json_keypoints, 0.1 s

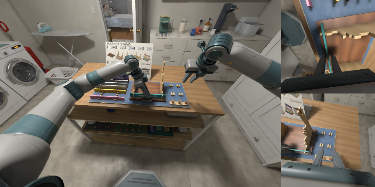R 632 -248 1026, 43 -1 -90, -1 -100 0, 32. L 614 -12 899, -1 -39 -92, 100 -1 0, 21. Base. Head 4 45. Camera 137 5 1391, 70 5 -71, 7 -100 0
{"right": {"points": [579.6, -247.0, 1134.0, 631.9, -221.9, 1025.8, 631.5, -273.6, 1026.0]}, "left": {"points": [614.7, 35.0, 1009.3, 634.2, -12.0, 898.7, 593.4, -11.6, 898.9]}, "base": [0.0, 0.0, 0.000], "head": [0.070, 0.784]}

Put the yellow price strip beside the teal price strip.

{"right": {"points": [579.7, -247.2, 1134.0, 631.9, -222.1, 1025.7, 631.5, -273.8, 1025.9]}, "left": {"points": [614.7, 36.4, 1015.5, 634.2, -10.5, 904.8, 593.4, -10.1, 905.0]}, "base": [0.0, -0.1, 0.000]}
